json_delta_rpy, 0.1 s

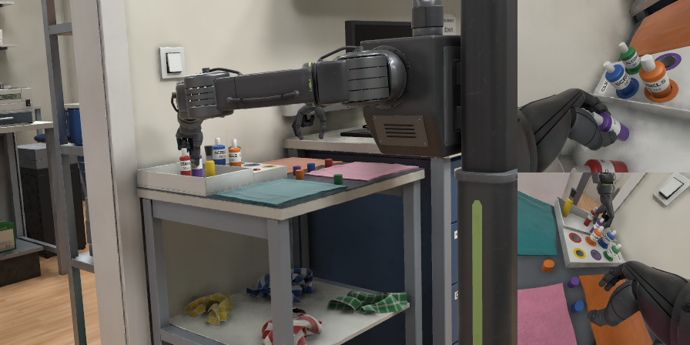R 513 -163 903, 0 1 -100, 76 64 1, 42, tips 13 12 105, 20 66 106, 5 67 105, -9 34 56, -18 33 50. L 664 129 862, 0 0 -100, -82 57 0, 22, tips 13 -22 104, 20 -56 106, 5 -56 105, -8 -34 51, -17 -33 46. Base. Camera -671 1260 1095, 69 -71 -15, -72 -69 -5

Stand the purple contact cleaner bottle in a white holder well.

{"left": {"position": {"x": -0.2, "y": 0.0, "z": 1.0}, "grip": 0.09, "little": {"little_x": -0.2, "little_y": -0.1, "little_z": -1.8}}}
